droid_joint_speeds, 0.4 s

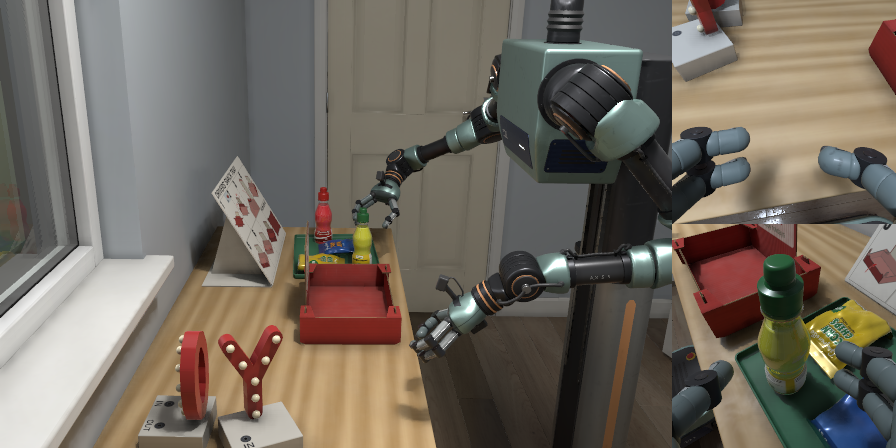R joints -15 59 62 129 -74 -23, 383 -495 880, 40 73 -56, 87 -48 0, 75, tips 0 -47 146, 12 46 147, -12 46 147. L joints -49 5 132 11 -34 77, 332 220 878, 75 -12 -65, -19 -98 -4, 44, tips 0 31 129, 12 -30 130, -12 -30 131. Torso joints 783. Base. Camera 478 1304 1485, 0 -95 -32, -100 -1 1

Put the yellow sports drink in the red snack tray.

[0.19, -0.26, 0.00, -0.33, 0.04, 0.11, 0.40, 0.000, 0.000, 0.000, 0.000, 0.000, 0.000, 0.000, 0.000, 0.000, 0.00, 0.00, 0.00, 0.00, 0.00, 0.00, 0.65, 0.000, 0.000, 0.000, 0.000, 0.000, 0.000, 0.000, 0.000, 0.000, 0.000, 0.000, 0.000, 0.000]
